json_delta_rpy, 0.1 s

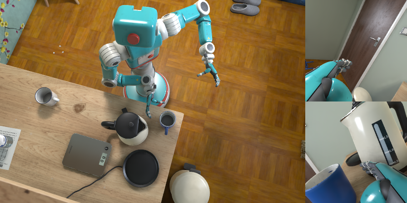R 332 -70 68, 94 31 -17, 31 -95 0, 63, tips 10 -20 74, 14 81 75, 2 82 75, -8 82 73, -19 79 59. L 334 203 133, 49 -85 -17, -87 -50 0, 63, tips 10 20 75, 13 -82 75, 2 -81 76, -9 -82 73, -19 -79 59. Camera 539 -181 1187, -23 10 -97, 48 87 -3

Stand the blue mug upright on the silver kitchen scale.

{}
